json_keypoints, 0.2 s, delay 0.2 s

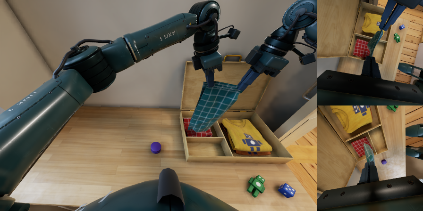R 491 -265 1093, 2 22 -97, -99 12 1, 3. L 501 -156 1096, 6 -37 -93, -100 -8 -3, 2. Base. Head 4 42. Camera 113 6 1323, 74 5 -67, 7 -100 0
{"right": {"points": [489.1, -291.9, 1210.2, 502.5, -266.6, 1093.1, 480.0, -263.9, 1093.3]}, "left": {"points": [494.6, -112.0, 1207.8, 490.3, -157.0, 1096.1, 512.6, -155.3, 1096.8]}, "base": [0.0, 0.0, 0.000], "head": [0.070, 0.732]}

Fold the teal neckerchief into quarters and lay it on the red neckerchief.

{"right": {"points": [484.3, -291.6, 1189.3, 500.4, -268.1, 1072.0, 475.1, -263.8, 1072.2]}, "left": {"points": [499.9, -111.4, 1186.1, 493.9, -155.7, 1074.2, 515.5, -154.9, 1074.8]}, "base": [0.0, 0.1, 0.000], "head": [0.069, 0.732]}
